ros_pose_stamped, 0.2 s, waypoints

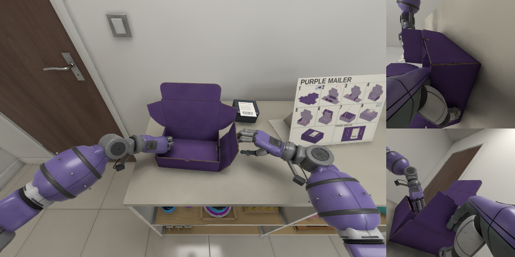R 487 -180 89, 36 62 -70, 35 61 71, 39, tips 15 20 124, 21 73 125, 4 76 125, -12 74 122. L 548 128 32, 74 -7 -67, 12 99 3, 6, tips 20 -39 123, 20 -59 125, 4 -60 124, -12 -58 122. Base. Head 0 46. Camera 164 0 523, 70 0 -72, 0 -100 0
right_pose: {position: {x: 0.4873, y: -0.1802, z: 0.0885}, orientation: {x: 0.238, y: 0.892, z: 0.372, w: 0.100}}
right_gripper: {position: 0.0387}
right_thumb: {thumb_x: 0.0150, thumb_y: 0.0203, thumb_z: 0.1244}
right_index: {index_x: 0.0209, index_y: 0.0726, index_z: 0.1253}
right_middle: {middle_x: 0.0041, middle_y: 0.0755, middle_z: 0.1248}
right_ring: {ring_x: -0.0124, ring_y: 0.0742, ring_z: 0.1217}
left_pose: {position: {x: 0.5478, y: 0.1284, z: 0.0321}, orientation: {x: 0.059, y: 0.912, z: -0.011, w: 0.406}}
left_gripper: {position: 0.0058}
left_thumb: {thumb_x: 0.0204, thumb_y: -0.0385, thumb_z: 0.1232}
left_index: {index_x: 0.0203, index_y: -0.0591, index_z: 0.1246}
left_middle: {middle_x: 0.0041, middle_y: -0.0596, middle_z: 0.1244}
left_ring: {ring_x: -0.0123, ring_y: -0.0579, ring_z: 0.1218}
base: {forward: 0.0000, left: 0.0000, turn_left: 0.000}
head: {pan: -0.001, tilt: 0.799}

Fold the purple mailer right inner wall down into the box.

right_pose: {position: {x: 0.4895, y: -0.1574, z: 0.0952}, orientation: {x: 0.220, y: 0.877, z: 0.415, w: 0.104}}
right_gripper: {position: 0.0460}
right_thumb: {thumb_x: 0.0150, thumb_y: 0.0165, thumb_z: 0.1244}
right_index: {index_x: 0.0209, index_y: 0.0781, index_z: 0.1255}
right_middle: {middle_x: 0.0041, middle_y: 0.0777, middle_z: 0.1249}
right_ring: {ring_x: -0.0124, ring_y: 0.0776, ring_z: 0.1217}
left_pose: {position: {x: 0.5479, y: 0.1282, z: 0.0320}, orientation: {x: 0.059, y: 0.911, z: -0.011, w: 0.407}}
left_gripper: {position: 0.0000}
left_thumb: {thumb_x: 0.0208, thumb_y: -0.0466, thumb_z: 0.1202}
left_index: {index_x: 0.0202, index_y: -0.0551, index_z: 0.1234}
left_middle: {middle_x: 0.0041, middle_y: -0.0588, middle_z: 0.1241}
left_ring: {ring_x: -0.0122, ring_y: -0.0563, ring_z: 0.1213}
head: {pan: -0.002, tilt: 0.799}
